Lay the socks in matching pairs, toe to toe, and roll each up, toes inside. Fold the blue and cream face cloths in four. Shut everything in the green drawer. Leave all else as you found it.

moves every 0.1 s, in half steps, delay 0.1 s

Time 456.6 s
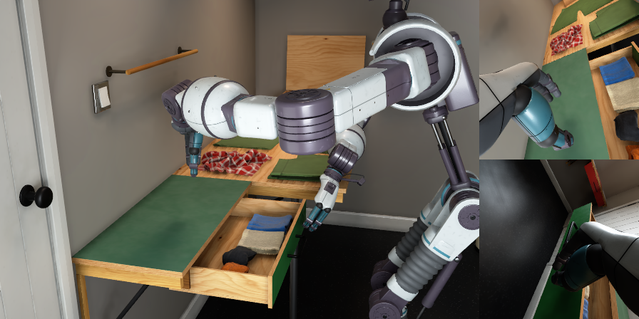C518 R554692660455588513473501404005t521546654i530570654m506571654e615626786 L462625619500600500507500400080t521492653i530392654m505392655e530564505

R492498502
R490498502
R486500503
R484500503
R482500504498502498500
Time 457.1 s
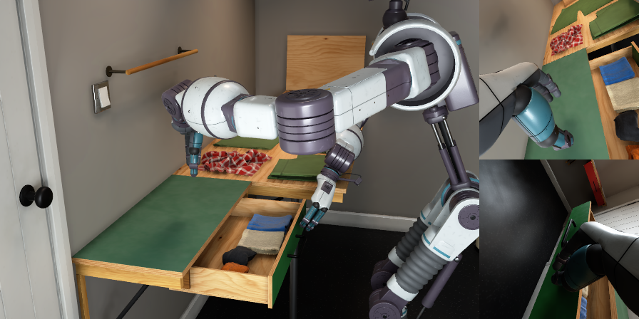C518 R552692661455588513473501404004t521546654i530570654m506570654e613625787 L463625619500600500507500400080t521492653i530392654m505392655e530564505

R477498505
R473498508
R471500508m500501501
R469500509
R467500509
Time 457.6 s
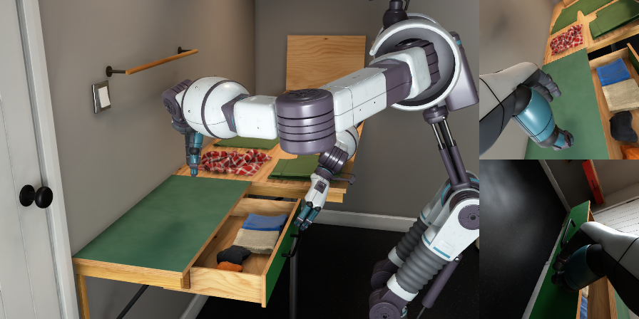C518 R546692662456589512472500404004t521546654i530570654m506569654e610624787 L463625619500600500507500400080t521492653i530392654m505392655e530564505

R465500510m499502502e478486503
R463500510e476486503
R464500512
R463500510m499503501
R461500511
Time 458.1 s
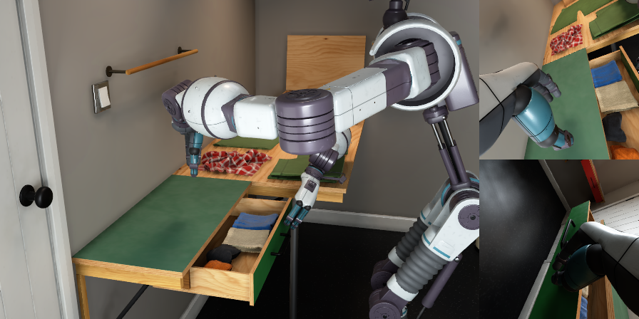C518 R538692664456589512472500404004t521546654i530570654m506569654e606621787 L463625619500600500507500400080t521492653i530392654m505392655e530564505

R462500513
R464500512m500504502
R463500510
R461500511
R463502510
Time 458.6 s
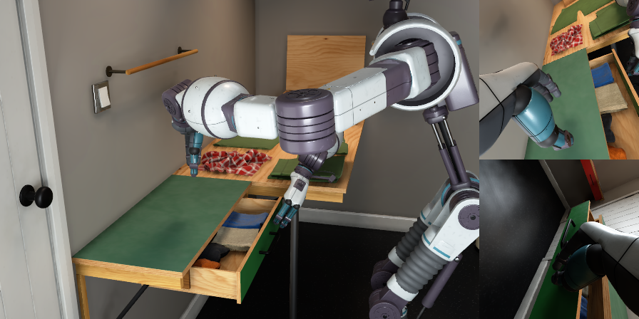C518 R529692667456589513472500404004t521546654i530570654m506570654e601619788 L463624619500600500507500400080t521492653i530392654m505392655e530564505

R463502510
R461500511e476484501
R461500511
R461500511m500504502
R463502510
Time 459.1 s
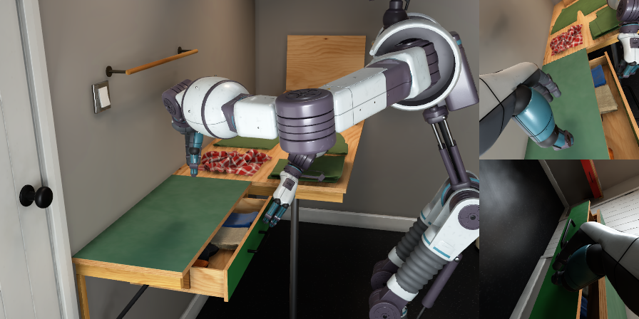C518 R520692670456589512472500404004t521546654i530570654m506569654e595615788 L463625619500600500507500400080t521492653i530392654m505392655e530564505

R464502512m500505502
R464500512
R463500510
R461502511m499504501
R463502510
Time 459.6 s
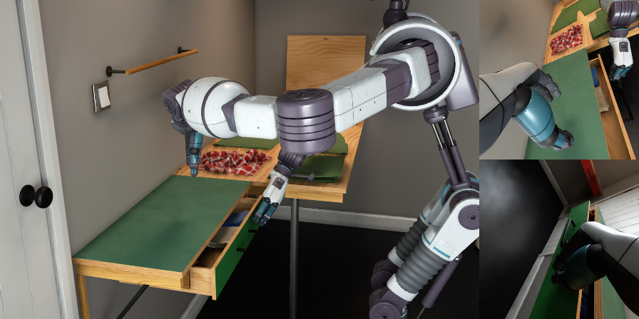C518 R511692672455589512472500404004t521546654i530570654m506570654e591612787 L463625619500600500507500400080t521492653i530392654m505392655e530564505

R467500509
R471500508m499504502
R475500508
R479500505
R484500503
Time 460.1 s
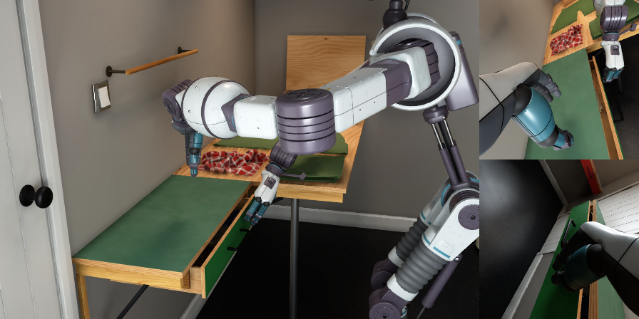C518 R505692674455589513472500404004t521546654i530570654m505571654e588611787 L463625619500600500507500400080t521492653i530392654m505392655e530564505

R488500503m500504502
hold
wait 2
R492500502
R489500505
R487500505
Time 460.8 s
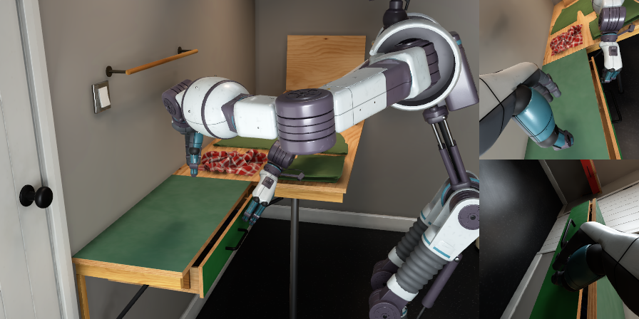C518 R504692674455589513472500404004t521546654i530570654m506570654e587610787 L463625619500600500507500400080t521492653i530392654m505392655e530564505

R486500503m500503502
R486500503
R486500503
R487502505m499503502
R488502503e487490499
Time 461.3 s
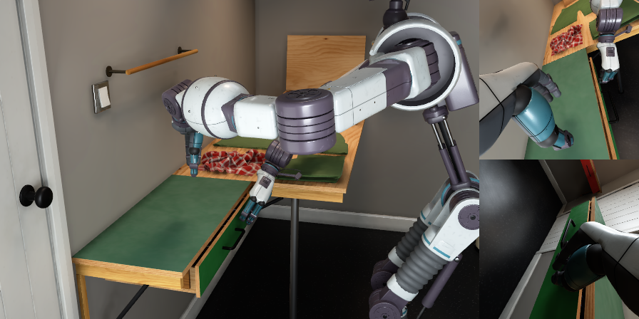C518 R501692675455589513472500404005t521546654i530570654m506571655e585609786 L463625619500600500507500400080t521492653i530392654m505392655e530564505

R490500502m500498499e487490499
R490500502e492494500
R491500504m501497498e494496499
R491498504e496496499 L500498500
R492500502
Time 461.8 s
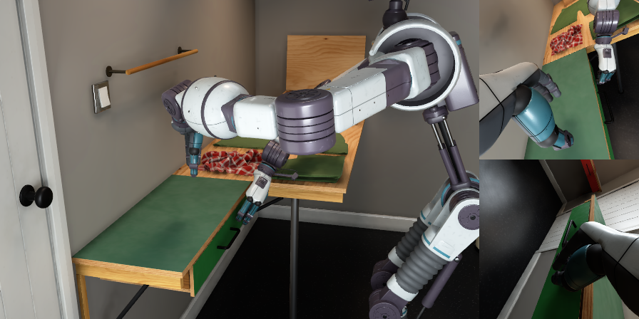C518 R498692676455588513472500404004t521546654i530570654m506571655e583607786 L463625619500600500507500400080t521492653i530392654m505392655e530564505

R492502502
R490500502
R489498505m499501501
R485500505
R500500500500500500500
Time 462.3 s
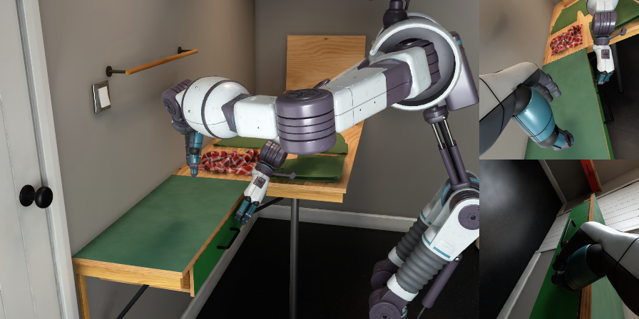C518 R497692676456589512472499404003t521546654i530570654m506569654e582607786 L463624619500600500507500400080t521492653i530392654m505392655e530564505

Rm499503502
R498500502
hold
hold
hold
R509498502502500502500t500499500i500501500m500503501
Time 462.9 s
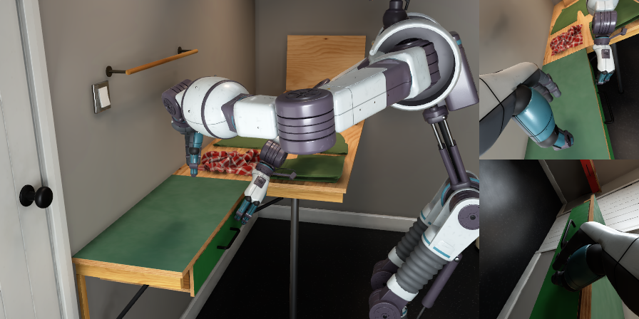C518 R497692676456589512473499404004t521546654i530570654m506570654e582607786 L463624619500600500507500400080t521492653i530392654m505392655e530564505

R523496501t500495499i500504500m500508500
R540492497t500492500i500508500m500509500
R552486496t500489500i500510500m500509499
R555476500500502498500t500488500i500511500m500509500
R554468504498502492500t500488500i500511500m500510500
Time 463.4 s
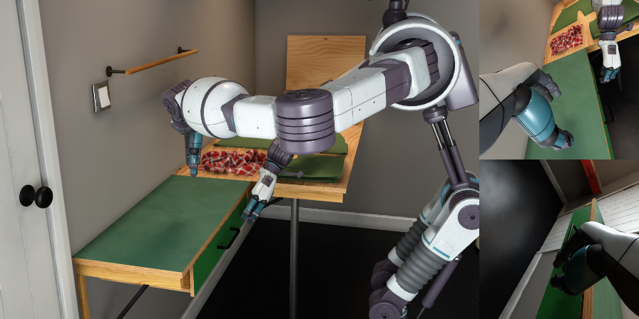C518 R505690676455588513473500404020t521539653i530578654m505579655e587608788 L462625619500600500507500400080t521492653i530392654m505392655e530564505

R549458508497502488500t500488500i500512500m500511500
R545452510497504486500t500489500i500512500m500511500
R542450513497504486500t500489500i500511500m500511500
R537448518497504486500t500488500i500511500m500511500e510454528
R531446522495504487500t500488500i500511500m500511500e510450528
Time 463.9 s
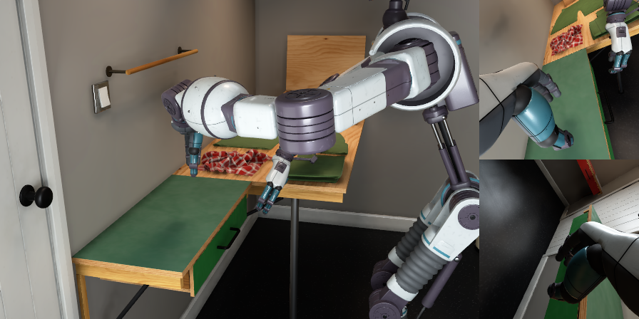C518 R519679678464592512470501405054t521521653i530596654m505595655e593602795 L462625619500600500507500400080t521492653i530392654m505392655e530564505

R528448524495504487500t500488500i500511500m500511500e512452528
R525448527497504484500t500489500i500511500m500511500
R523446528497506484500
R521446528495506487500
R519450529495506489500
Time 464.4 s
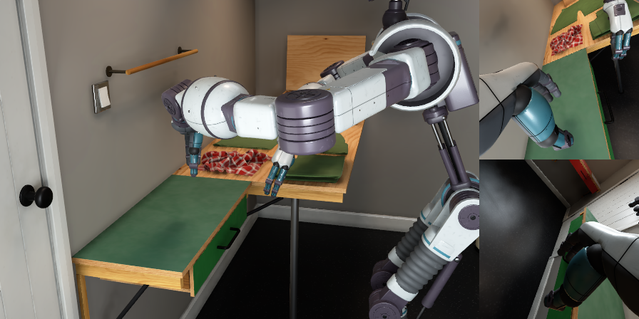C518 R527664684476597509466501406088t521504653i530612655m505612655e598589803 L462624619500600500507500400080t521492653i530392654m505392655e530564505

R512460524498504490500
R507472515498502492500
R502486508
hold
hold
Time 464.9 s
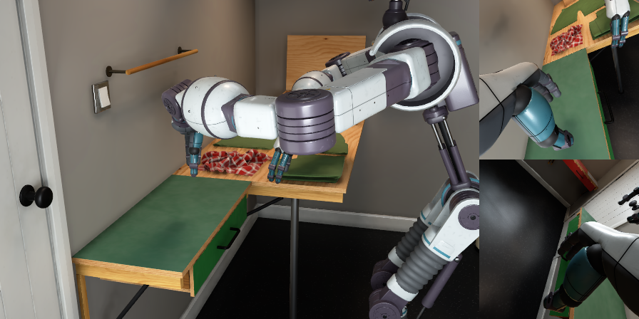C518 R531655689483598507463500407090t521503653i530613655m505613655e602582807 L462624619500600500507500400080t521492653i530392654m505392655e530564505

hold
hold
hold
R500502502
hold
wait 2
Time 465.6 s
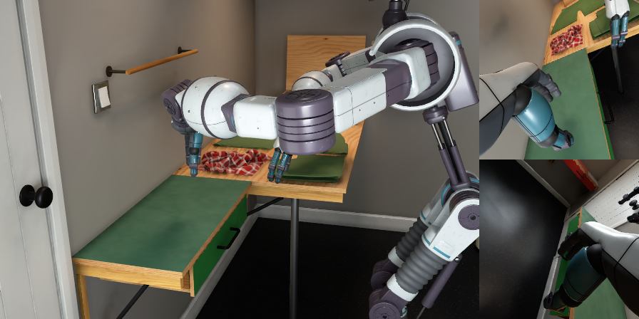C518 R530655689483598507463501407090t521503653i530613655m505613655e602582807 L462624619500600500507500400080t521492653i530392654m505392655e530564505

hold
hold
hold
hold
hold
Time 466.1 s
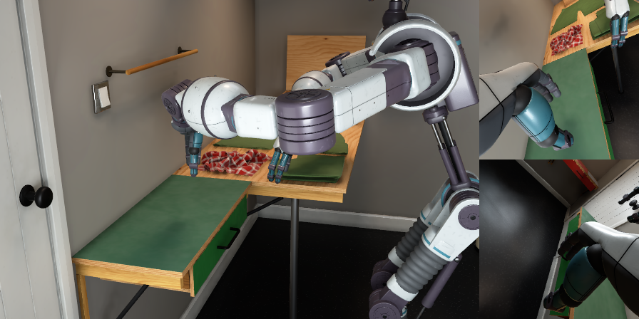C518 R530655689483598507463501407090t521503653i530613655m505613655e602582807 L462624619500600500507500400080t521492653i530392654m505392655e530564505

hold
hold
hold
hold
hold
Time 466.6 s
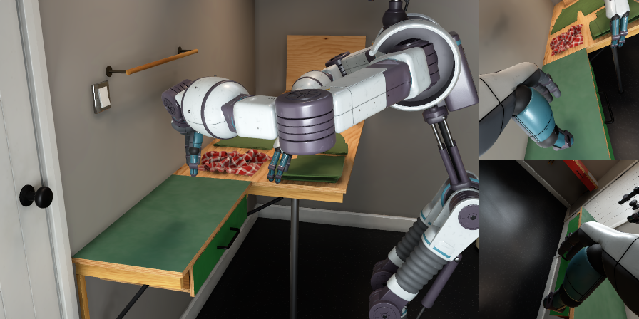C518 R531655689483598507463501407090t521503653i530613655m505613655e603582807 L462624619500600500507500400080t521492653i530392654m505392655e530564505

done
